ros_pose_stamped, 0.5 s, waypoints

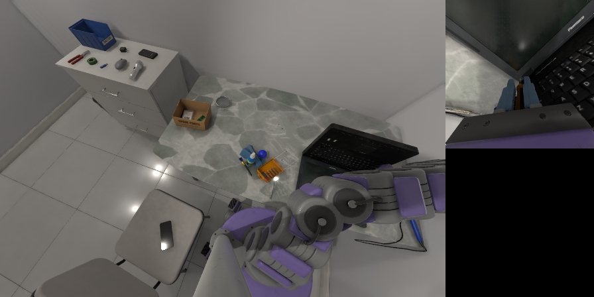R 600 -341 59, 23 4 -97, 39 91 13, 19. Base. Camera 22 174 796, 38 24 -89, 54 -84 0
pose: {position: {x: 0.6001, y: -0.3410, z: 0.0588}, orientation: {x: 0.207, y: 0.971, z: 0.042, w: 0.111}}
gripper: {position: 0.0193}
base: {forward: 0.0000, left: 0.0000, turn_left: 0.000}

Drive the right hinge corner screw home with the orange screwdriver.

pose: {position: {x: 0.6012, y: -0.3448, z: 0.0555}, orientation: {x: -0.009, y: 0.994, z: 0.016, w: 0.103}}
gripper: {position: 0.0000}
base: {forward: 0.0002, left: 0.0000, turn_left: 0.000}
